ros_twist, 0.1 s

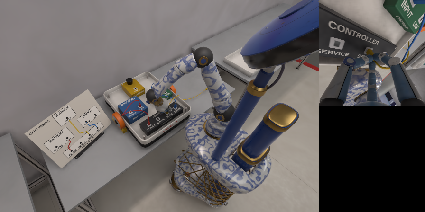R 361 152 901, 2 -46 -89, -1 -89 46, 3, tips 0 -6 144, 10 5 146, -9 6 146. Base. Camera -183 661 1824, 50 -41 -76, -63 -78 1

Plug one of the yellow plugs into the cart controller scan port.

twist: {linear: {x: 0.003, y: -0.005, z: 0.034}, angular: {x: 0.00, y: 0.00, z: 0.00}}
gripper: {position: 0.000}
thumb: {thumb_x: 0.000, thumb_y: 0.000, thumb_z: 0.000}
index: {index_x: 0.000, index_y: 0.000, index_z: 0.000}
middle: {middle_x: 0.000, middle_y: 0.000, middle_z: 0.000}
cmd_vel: {linear: {x: 0.000, y: 0.000}, angular: {z: 0.00}}
